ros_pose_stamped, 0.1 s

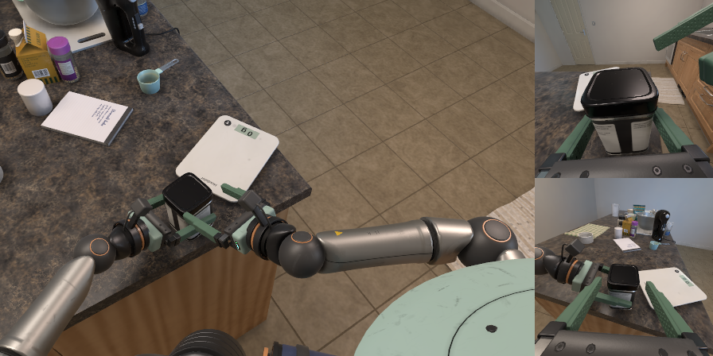R 360 317 147, 49 77 -41, 84 -54 0, 80. L 407 363 53, 79 -51 -35, -54 -84 0, 80. Camera -48 175 822, 59 6 -81, 19 -98 7
right_pose: {position: {x: 0.3603, y: 0.3165, z: 0.1470}, orientation: {x: -0.737, y: -0.403, z: -0.475, w: 0.261}}
right_gripper: {position: 0.0800}
left_pose: {position: {x: 0.4066, y: 0.3631, z: 0.0529}, orientation: {x: 0.788, y: -0.232, z: 0.547, w: 0.163}}
left_gripper: {position: 0.0800}

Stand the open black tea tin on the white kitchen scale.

right_pose: {position: {x: 0.3602, y: 0.3166, z: 0.1470}, orientation: {x: -0.737, y: -0.403, z: -0.475, w: 0.261}}
left_pose: {position: {x: 0.4064, y: 0.3631, z: 0.0513}, orientation: {x: 0.790, y: -0.231, z: 0.543, w: 0.163}}
